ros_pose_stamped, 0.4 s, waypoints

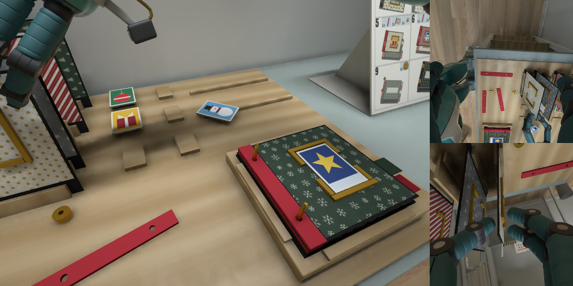R 434 82 155, -12 70 -70, -98 2 20, 14, tips 0 -16 146, 12 15 147, -12 15 147. L 289 343 354, 1 0 -100, 100 0 1, 126, tips 0 75 145, 12 -74 147, -12 -74 147. Base. Head -22 42. Camera 186 -31 244, 69 -28 -67, -37 -93 0
right_pose: {position: {x: 0.4338, y: 0.0818, z: 0.1547}, orientation: {x: -0.617, y: 0.685, z: 0.328, w: 0.205}}
right_gripper: {position: 0.0136}
right_thumb: {thumb_x: 0.0000, thumb_y: -0.0159, thumb_z: 0.1456}
right_index: {index_x: 0.0115, index_y: 0.0150, index_z: 0.1469}
right_middle: {middle_x: -0.0115, middle_y: 0.0146, middle_z: 0.1467}
left_pose: {position: {x: 0.2891, y: 0.3427, z: 0.3539}, orientation: {x: 0.706, y: 0.708, z: 0.004, w: 0.002}}
left_gripper: {position: 0.1261}
left_thumb: {thumb_x: 0.0000, thumb_y: 0.0751, thumb_z: 0.1454}
left_index: {index_x: 0.0115, index_y: -0.0740, index_z: 0.1466}
left_middle: {middle_x: -0.0115, middle_y: -0.0740, middle_z: 0.1465}
base: {forward: 0.0000, left: 0.0000, turn_left: 0.000}
head: {pan: -0.384, tilt: 0.734}

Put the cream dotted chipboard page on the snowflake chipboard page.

right_pose: {position: {x: 0.4340, y: 0.0821, z: 0.1544}, orientation: {x: -0.617, y: 0.685, z: 0.328, w: 0.206}}
right_gripper: {position: 0.0029}
right_thumb: {thumb_x: 0.0000, thumb_y: -0.0105, thumb_z: 0.1456}
right_index: {index_x: 0.0115, index_y: 0.0095, index_z: 0.1469}
right_middle: {middle_x: -0.0115, middle_y: 0.0101, middle_z: 0.1467}
left_pose: {position: {x: 0.2891, y: 0.3426, z: 0.3539}, orientation: {x: 0.706, y: 0.708, z: 0.004, w: 0.002}}
head: {pan: -0.382, tilt: 0.733}
